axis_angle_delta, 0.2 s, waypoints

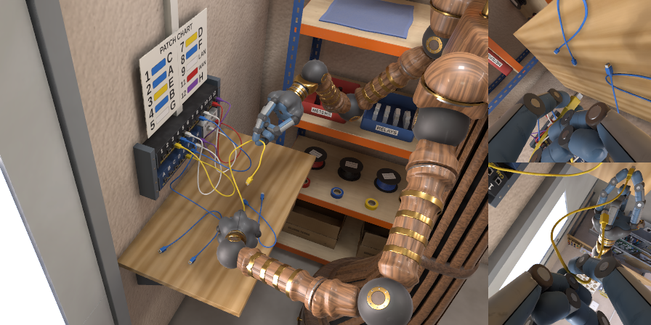R 543 190 408, 36 81 -47, -87 47 15, 0, tips 0 21 146, 9 1 179, 0 -25 105, -11 1 179. L 542 299 147, 17 -84 -52, -11 50 -86, 0, tips 0 -21 149, 14 1 181, 0 24 105, -12 0 181. Base. Camera 265 1226 1254, 22 -72 -66, -94 -34 5

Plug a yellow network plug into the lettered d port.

right position: 0.0 0.1 -0.3; rotation: -0.54 -0.34 -0.77 7.4; thumb: 0.0 0.5 -0.7; index: -0.3 -0.1 -0.2; middle: 0.0 -0.1 0.7; ring: 0.1 0.0 0.0
left position: 0.1 0.0 0.0; thumb: 0.0 -0.5 -0.7; index: -1.3 0.0 -0.7; middle: 0.0 0.1 0.6; ring: 1.5 0.0 -0.8
base: 0.0 0.0 0.0
